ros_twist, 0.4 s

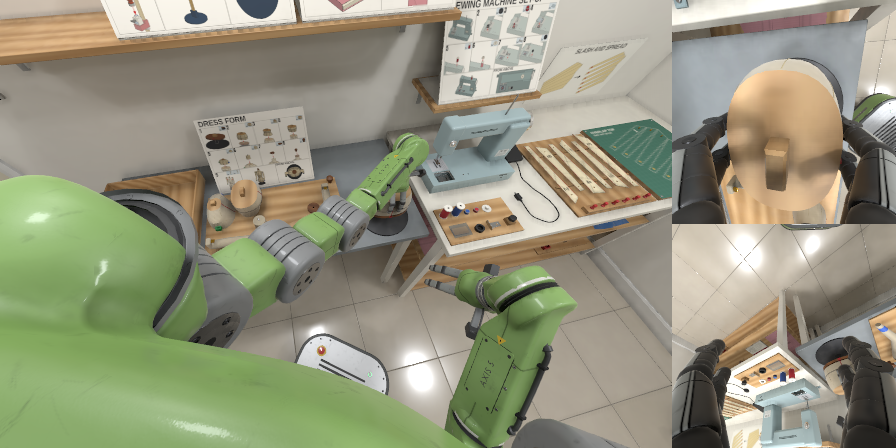R 372 -181 1028, 37 0 -93, 0 100 0, 126, tips 18 -74 147, 18 74 147, -18 74 147, -18 -74 147. L 684 64 896, 15 8 -98, -83 -53 -17, 107, tips 19 62 147, 18 -61 147, -18 -61 147, -18 62 147. Base. Camera 97 26 1595, 48 21 -85, 40 -92 0

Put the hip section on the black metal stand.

right_twist: {linear: {x: -0.001, y: 0.000, z: 0.000}, angular: {x: 0.00, y: 0.00, z: 0.00}}
right_gripper: {position: 0.126}
right_thumb: {thumb_x: 0.000, thumb_y: 0.000, thumb_z: 0.000}
right_index: {index_x: 0.000, index_y: 0.000, index_z: 0.000}
right_middle: {middle_x: 0.000, middle_y: 0.000, middle_z: 0.000}
right_ring: {ring_x: 0.000, ring_y: 0.000, ring_z: 0.000}
left_twist: {linear: {x: 0.000, y: 0.000, z: -0.015}, angular: {x: 0.00, y: 0.00, z: 0.00}}
left_gripper: {position: 0.061}
left_thumb: {thumb_x: 0.000, thumb_y: 0.032, thumb_z: -0.001}
left_index: {index_x: 0.000, index_y: -0.047, index_z: 0.005}
left_middle: {middle_x: 0.000, middle_y: -0.047, middle_z: 0.005}
left_ring: {ring_x: 0.000, ring_y: 0.048, ring_z: 0.004}
cmd_vel: {linear: {x: 0.000, y: 0.000}, angular: {z: 0.000}}
